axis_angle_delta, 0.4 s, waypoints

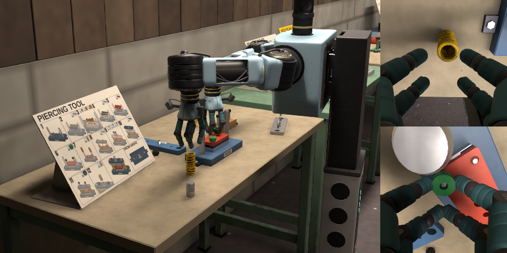R 384 -100 81, -1 0 -100, -73 68 0, 17, tips 17 -17 130, 19 17 131, -19 5 127, -19 -5 127. L 366 158 119, -1 0 -100, -16 -99 0, 33, tips 19 25 131, 19 -25 131, -19 -25 131, -19 25 131. Base. Camera -237 1608 665, 37 -88 -30, -92 -38 -1

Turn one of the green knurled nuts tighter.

right position: 0.3 -0.3 0.1; rotation: 0.00 0.00 -1.00 13.5; gripper: 0.3; thumb: 0.1 2.5 -1.2; index: 0.0 -3.7 -2.4; middle: 0.0 -2.6 -1.9; ring: 0.0 2.6 -1.9
left gripper: 3.4; thumb: 0.0 0.0 0.0; index: 0.0 0.0 0.0; middle: 0.0 0.0 0.0; ring: 0.0 0.0 0.0
base: 0.0 0.0 0.0
